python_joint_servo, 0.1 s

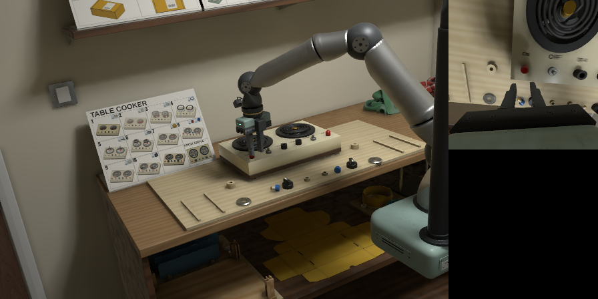R joints -38 30 1 85 -1 65 30, 482 356 121, 1 0 -100, 16 -99 0, 28. Torso joints 461. Base. Camera -776 1033 690, 85 -38 -36, -45 -89 -11
arm.servo_j([-0.661, 0.527, 0.025, 1.476, -0.018, 1.133, 0.524])
arm.gripper.move(0.028)
torso.move(0.461)
base.move(0.000, 0.000, 0.000)

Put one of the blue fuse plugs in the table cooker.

arm.servo_j([-0.656, 0.473, 0.090, 1.613, -0.050, 1.060, 0.331])
